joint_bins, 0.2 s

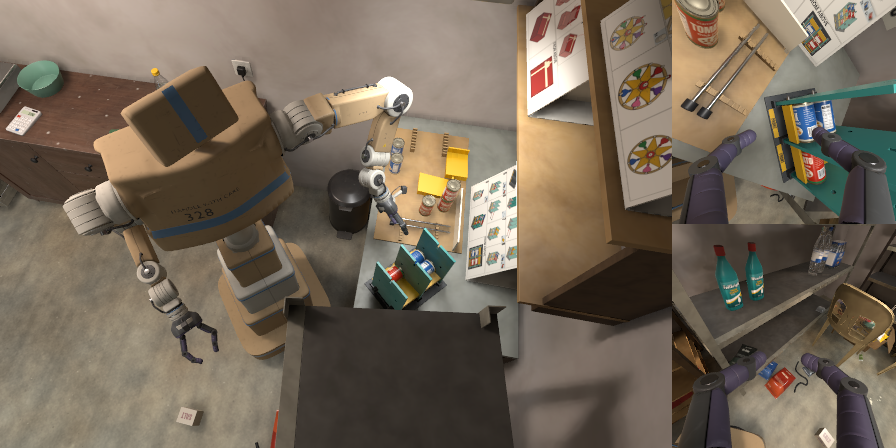R joints -35 0 2 112 -9 -19 85, 333 -250 990, 85 11 -52, 17 -98 6, 40, tips 0 -29 146, 0 28 147. L joints -7 86 -66 117 22 -43 -106, 249 518 994, 53 25 -81, 84 -5 53, 64, tips 0 41 146, 0 -40 146. Torso joints 741. Base. Camera 699 33 2306, -39 20 -90, 48 88 -1

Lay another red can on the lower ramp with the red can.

128 128 128 128 128 128 128 81 128 128 128 128 128 128 123 121 124 130 150 98 102 130 128 128 128 128 128 128 128 128 128 128
